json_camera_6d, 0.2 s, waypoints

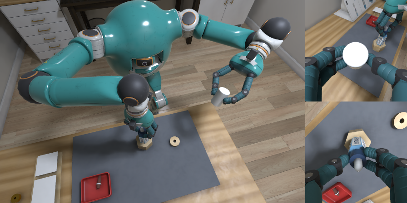R -39 101 560, 2 55 84, 93 30 -21, 22, tips 0 -19 146, 12 19 146, -12 20 146. L 208 -19 486, -61 79 11, -70 -59 40, 25, tips 0 22 145, 12 -20 146, -12 -21 146. Base. Camera 1496, -1 -55 -84
{"right": {"position": [-0.039, 0.101, 0.560], "rotation": [0.366, -0.783, 0.503, 0.930, 0.297, -0.215], "gripper": 0.022, "thumb": [0.000, -0.019, 0.146], "index": [0.012, 0.019, 0.146], "middle": [-0.012, 0.020, 0.146]}, "left": {"position": [0.208, -0.019, 0.486], "rotation": [-0.379, -0.171, -0.909, -0.698, -0.592, 0.402], "gripper": 0.025, "thumb": [0.000, 0.022, 0.145], "index": [0.012, -0.020, 0.146], "middle": [-0.012, -0.021, 0.146]}, "base": [0.000, 0.000, 0.000]}

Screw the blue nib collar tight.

{"right": {"position": [-0.038, 0.101, 0.560], "rotation": [0.509, -0.725, 0.464, 0.861, 0.417, -0.292], "gripper": 0.016, "thumb": [0.000, -0.016, 0.145], "index": [0.012, 0.017, 0.146], "middle": [-0.012, 0.017, 0.146]}, "left": {"position": [0.208, -0.019, 0.487], "rotation": [-0.379, -0.171, -0.909, -0.698, -0.592, 0.402], "gripper": 0.010, "thumb": [0.000, -0.002, 0.135], "index": [0.012, 0.001, 0.138], "middle": [-0.012, -0.002, 0.139]}, "base": [-0.001, 0.000, 0.000]}
